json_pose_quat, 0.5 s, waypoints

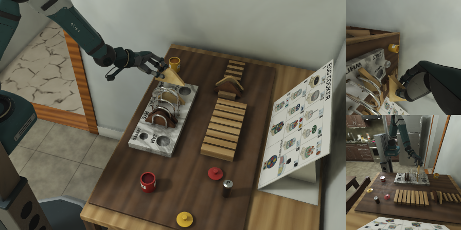R 444 -436 169, 2 -82 -57, 100 2 0, 9, tips 14 35 124, 22 59 125, 4 60 125. Base. Camera -528 -807 1066, 64 22 -73, 32 -95 0
{"arm": {"position": [0.444, -0.436, 0.169], "rotation": [0.331, 0.621, 0.634, -0.323], "gripper": 0.009, "thumb": [0.014, 0.035, 0.124], "index": [0.022, 0.059, 0.125], "middle": [0.004, 0.060, 0.125]}, "base": [0.000, 0.000, 0.000]}

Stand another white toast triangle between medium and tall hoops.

{"arm": {"position": [0.415, -0.410, 0.172], "rotation": [0.330, 0.621, 0.633, -0.323], "gripper": 0.000, "thumb": [0.016, 0.041, 0.123], "index": [0.021, 0.055, 0.124], "middle": [0.004, 0.057, 0.124]}}
